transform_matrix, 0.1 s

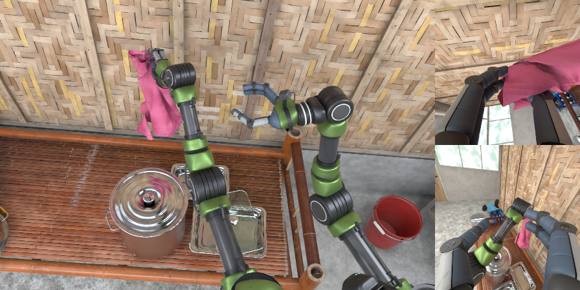R 532 291 1038, 40 91 -13, 91 -37 20, 60, tips 0 -39 145, 12 38 147, -12 38 146. L 871 588 875, 88 48 -8, -17 14 -98, 0, tips 0 7 145, 12 -5 147, -12 -4 147. Camera -176 384 1783, 60 -3 -80, 4 -100 7
right matrix: -0.129 0.908 0.399 0.532 0.197 -0.371 0.908 0.291 0.972 0.196 -0.131 1.038; gripper: 0.060; thumb: 0.000 -0.039 0.145; index: 0.012 0.038 0.147; middle: -0.012 0.038 0.146
left matrix: 0.452 -0.169 0.876 0.871 -0.869 0.139 0.475 0.588 -0.202 -0.976 -0.084 0.875; gripper: 0.000; thumb: 0.000 0.007 0.145; index: 0.012 -0.005 0.147; middle: -0.012 -0.004 0.147

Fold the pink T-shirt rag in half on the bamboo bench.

right matrix: -0.175 0.908 0.381 0.552 0.224 -0.340 0.913 0.240 0.959 0.245 -0.144 1.000
left matrix: 0.417 -0.188 0.889 0.867 -0.886 0.137 0.444 0.564 -0.205 -0.973 -0.109 0.879; thumb: 0.000 -0.022 0.126; index: 0.012 0.020 0.133; middle: -0.012 0.019 0.133
